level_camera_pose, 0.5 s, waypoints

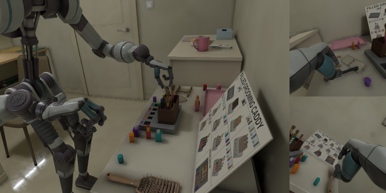R -177 366 535, 65 75 -15, 73 -67 -17, 10, tips 24 37 134, 26 80 135, 9 54 93. L 96 461 1097, 14 92 -37, -98 19 11, 11, tips 21 -36 153, 23 -80 155, 9 -54 92. Base. Camera 528, -3 44 90, 100 7 0
R456592384565575485573433483010t500500500i500500500m500500500 L524615524514592463402519511011t500500500i500500500m500500500 B500500500

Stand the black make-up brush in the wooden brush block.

Rt500499500 L524627524514592463403519511011t500501500
